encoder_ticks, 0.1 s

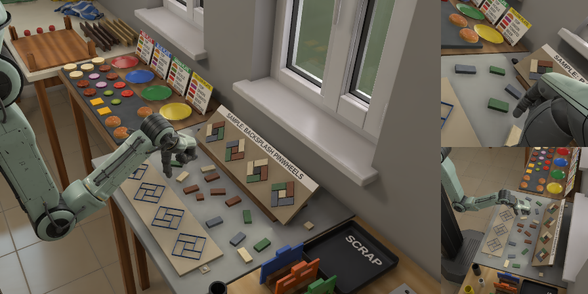R joints -2 0 122 19 -89 -20, 519 104 48, -3 7 -100, 87 48 0, 34, tips 19 20 148, 19 93 150, 8 52 90, -13 49 80. Torso joints 669. Base. Camera 51 -879 930, 44 67 -60, 84 -54 1
2025,2049,3434,2265,1033,1819,34,19,20,148,19,93,150,8,52,90,-13,49,80,669,0,0,2048

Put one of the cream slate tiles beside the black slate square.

2044,2053,3402,2262,1068,1817,34,19,19,148,19,93,150,8,52,90,-13,49,80,669,0,0,2048
